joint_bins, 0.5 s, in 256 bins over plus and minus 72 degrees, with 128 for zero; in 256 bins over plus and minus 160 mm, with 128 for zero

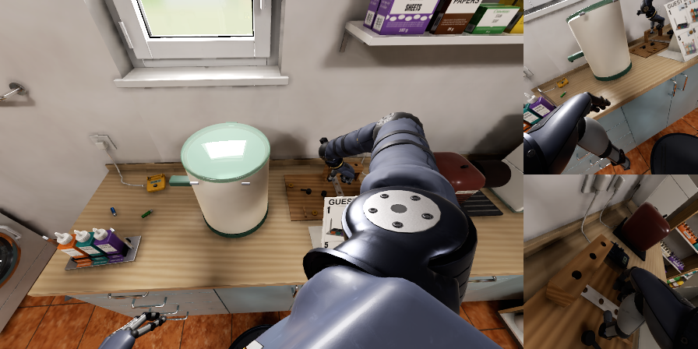R joints 64 73 -119 59 76 -60 131, 296 -728 83, 0 2 -100, -63 -78 -1, 27, tips 16 18 107, 16 76 108, 6 44 74, -10 40 66, -21 39 60. L joints -21 14 -1 126 53 -79 -32, 303 120 146, -17 -29 -94, -66 74 -10, 96, tips 15 12 123, 21 -106 124, 4 -106 125, -13 -107 122, -28 -104 102. Torso joints 925. Base. Head -44 47. Camera 107 -56 776, 49 -47 -73, -69 -72 0

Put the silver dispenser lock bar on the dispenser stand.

114 120 129 113 138 137 127 72 128 128 128 128 128 128 128 128 128 128 128 128 128 128 128 128 128 128 128 128 128 128 255 128 128 128 128 128 128 128 128 128 128 128 128 128 128 128 128 128 128 128 128 128
